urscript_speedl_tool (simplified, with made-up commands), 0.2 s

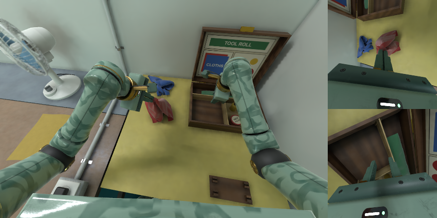R 238 462 398, 4 95 31, 31 -31 90, 35. L -53 381 322, 41 81 42, -28 55 -79, 2. Base. Head 3 54. Camera 1330, 0 81 58, 100 0 0

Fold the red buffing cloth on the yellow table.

right: speedl(in_tool([0.000, 0.000, 0.000, 0.00, 0.00, 0.00]), a=5)
right: rq_move(173)
left: speedl(in_tool([-0.039, 0.093, 0.001, -0.17, -0.04, -0.02]), a=5)
left: rq_move(254)
set_base([0.000, 0.000, 0.00])
set_head([0.00, 0.00])
